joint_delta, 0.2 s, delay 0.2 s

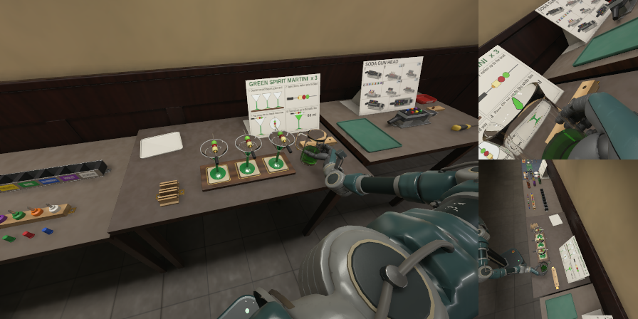R joints 91 109 -139 98 133 46 47, 358 -663 905, 96 -8 -26, -8 -100 0, 68, tips 14 8 124, 20 90 125, 3 92 125, -13 92 121, -27 88 109. Torso joints 697. Base. Head -38 46. Camera 115 -57 1419, 55 -42 -72, -61 -79 0

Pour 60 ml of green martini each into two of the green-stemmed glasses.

R388617707593568332388485t504535493i500480499m501489499r501494500l500500500 T503 B500500500 E501500
